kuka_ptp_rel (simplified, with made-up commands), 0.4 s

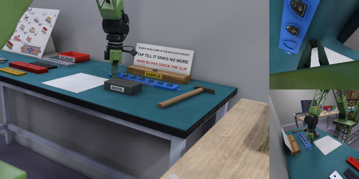R joints -10 45 98 0 36 62, 883 139 2, 0 0 -100, -79 -61 0, 19. Torso joints 555. Camera -125 -510 338, 84 46 -30, 49 -87 5

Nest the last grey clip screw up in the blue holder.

PTP_REL {A1 -0.06, A2 -0.45, A3 -0.26, A4 -0.01, A5 0.70, A6 -1.41}
GRIP(16.8)
